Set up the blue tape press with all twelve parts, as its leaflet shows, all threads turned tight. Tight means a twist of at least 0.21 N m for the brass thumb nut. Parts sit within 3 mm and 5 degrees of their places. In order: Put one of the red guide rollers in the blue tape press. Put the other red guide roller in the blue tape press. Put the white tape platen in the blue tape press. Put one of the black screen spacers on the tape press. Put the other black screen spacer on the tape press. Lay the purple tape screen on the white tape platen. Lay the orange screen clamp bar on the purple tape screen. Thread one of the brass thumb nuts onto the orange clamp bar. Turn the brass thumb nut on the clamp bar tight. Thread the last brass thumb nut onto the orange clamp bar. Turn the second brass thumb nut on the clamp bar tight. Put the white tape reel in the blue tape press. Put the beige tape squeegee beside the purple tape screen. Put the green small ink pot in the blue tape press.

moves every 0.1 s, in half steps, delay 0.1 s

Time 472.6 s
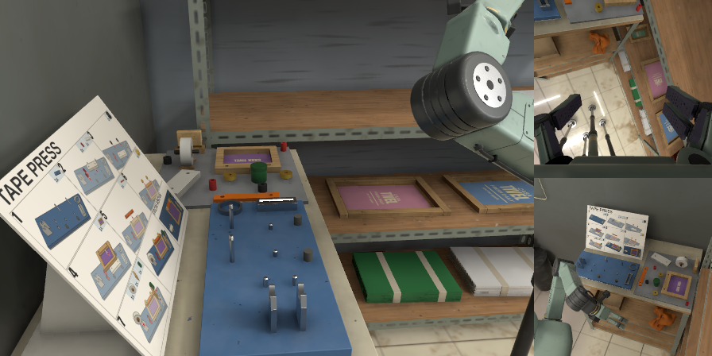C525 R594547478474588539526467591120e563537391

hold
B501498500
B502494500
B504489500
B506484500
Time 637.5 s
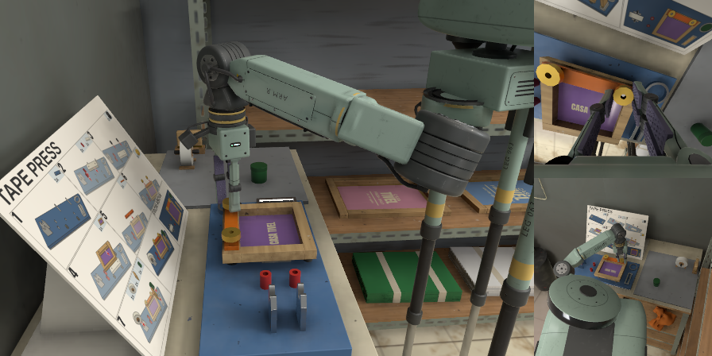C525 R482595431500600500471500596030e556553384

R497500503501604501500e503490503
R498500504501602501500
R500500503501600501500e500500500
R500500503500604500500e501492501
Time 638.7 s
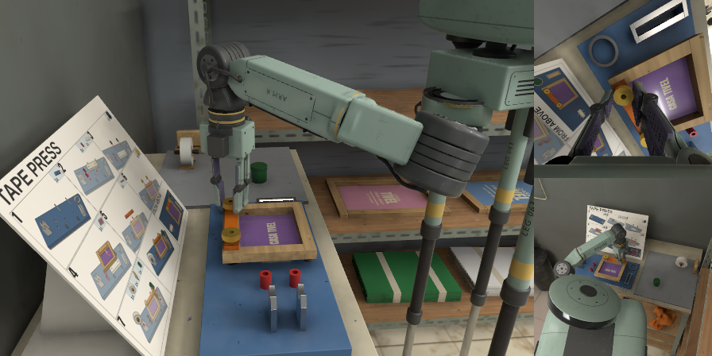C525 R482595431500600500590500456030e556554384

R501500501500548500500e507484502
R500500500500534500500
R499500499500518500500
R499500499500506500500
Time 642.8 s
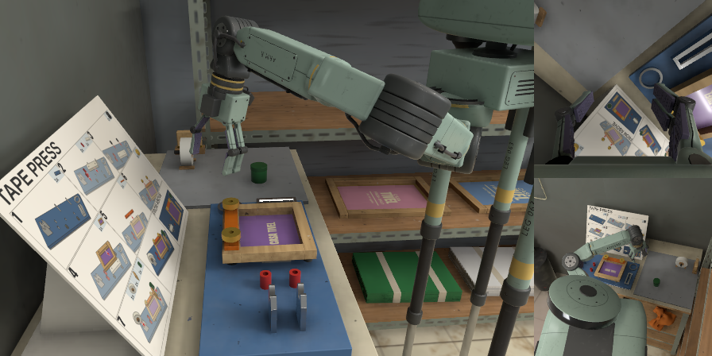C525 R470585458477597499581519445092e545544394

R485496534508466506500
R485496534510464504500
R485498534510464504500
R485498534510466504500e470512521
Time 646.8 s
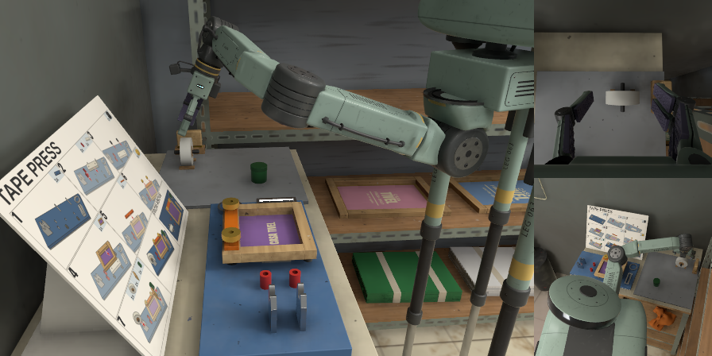C525 R445588519458591497491500600092e510549442

R499538499
R500544500
R500544500
R500542500
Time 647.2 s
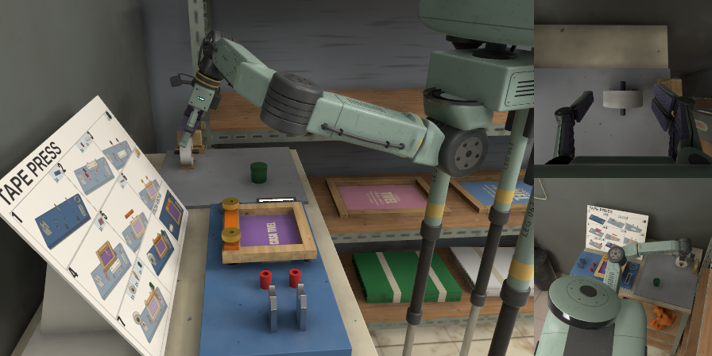C525 R444596518458591496491500600092e510553440

R501538501
R500530500
R500518500
hold
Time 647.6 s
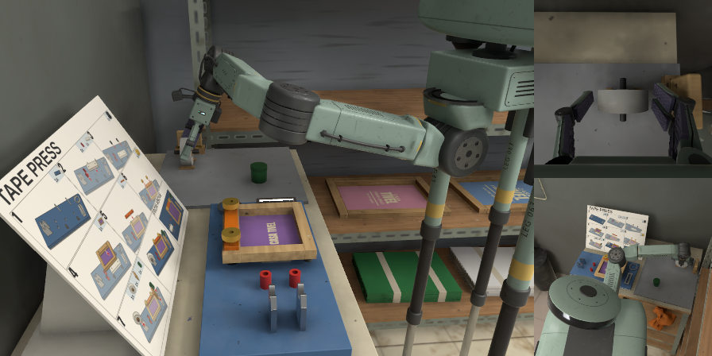C525 R444604518458591496491500600092e509556439

hold
R500500500500500500470
hold
hold
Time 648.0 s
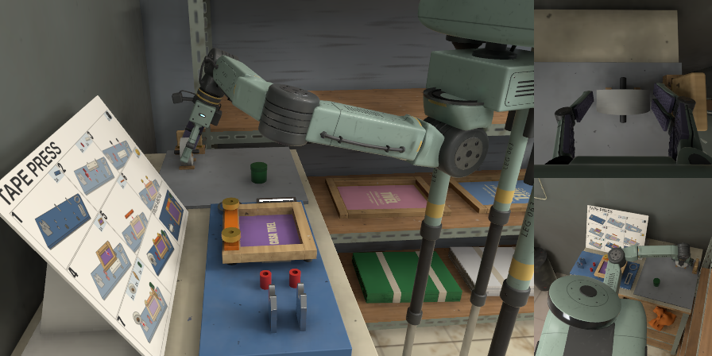C525 R444605518458591496491500600090e509557439

hold
hold
hold
hold
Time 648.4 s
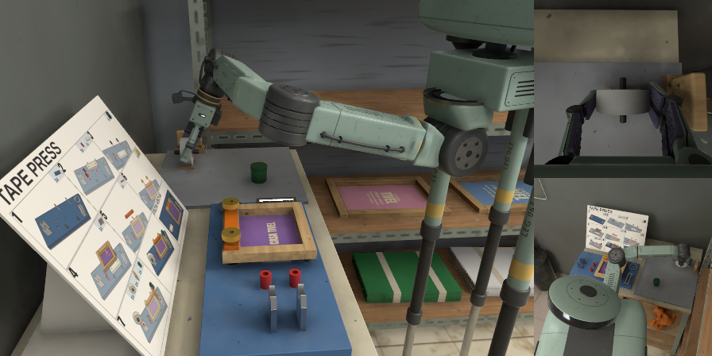C525 R444605518458591496491500600074e509557439

hold
R500488500
R500472500
R501454499
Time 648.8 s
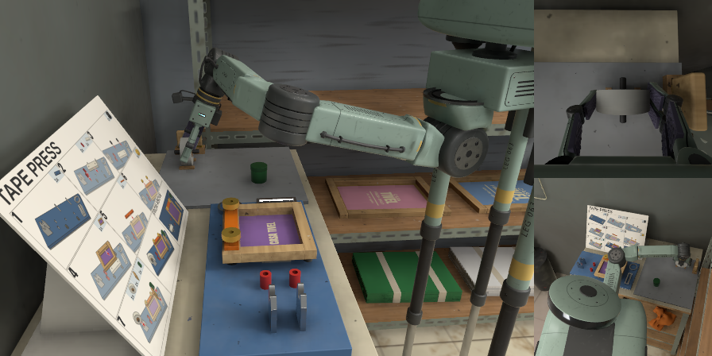C525 R444604518458591496491500600074e509556439

R503446494
R512450472
R519460448
R528470428
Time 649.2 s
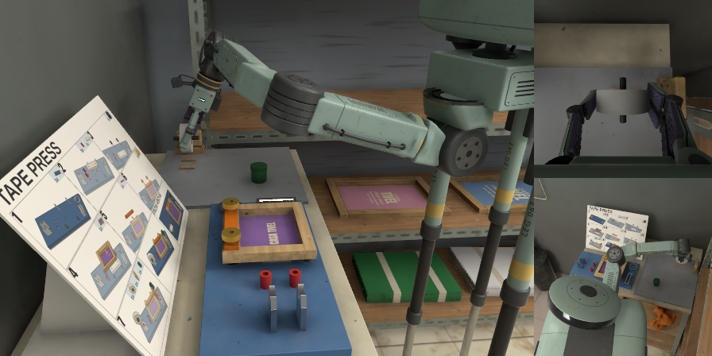C525 R446594516458591497491500600074e511551438

R534480420
R537484409
R539488405e544502419
R540490400e551508415
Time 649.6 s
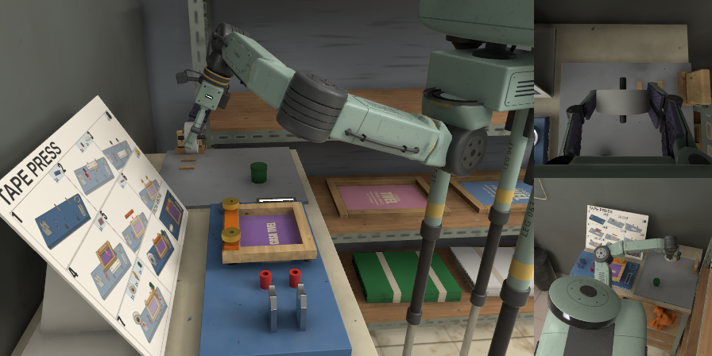C525 R453588499457590497491499600074e519549421

R542492399e558510416
R543492398
R542490399
R542490396
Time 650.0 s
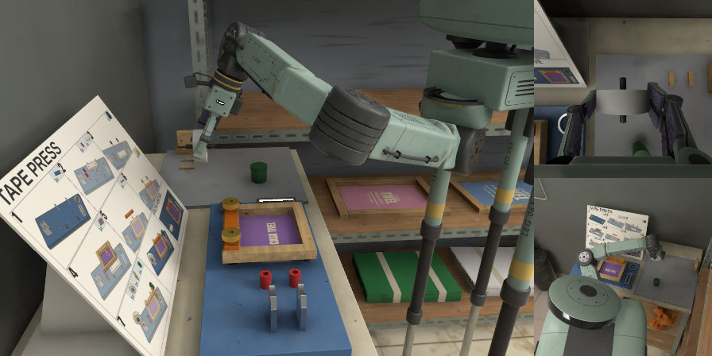C525 R462586477457590497491499600074e532551402

R542492399
R542492399
R543492400e577526448
R543490398499498499500e579530452
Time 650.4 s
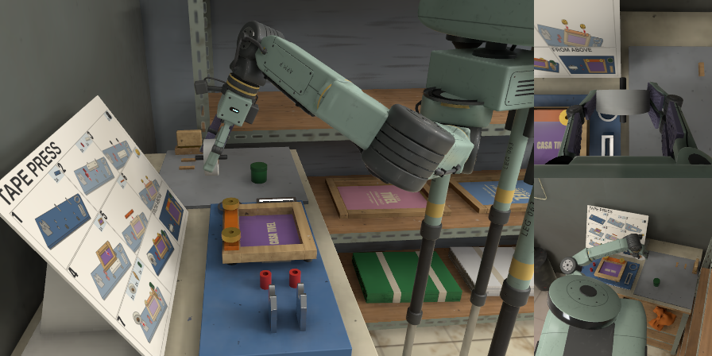C525 R471584455458590497491499600074e549554387

R542490399
R542490399
R540490398
R540490400
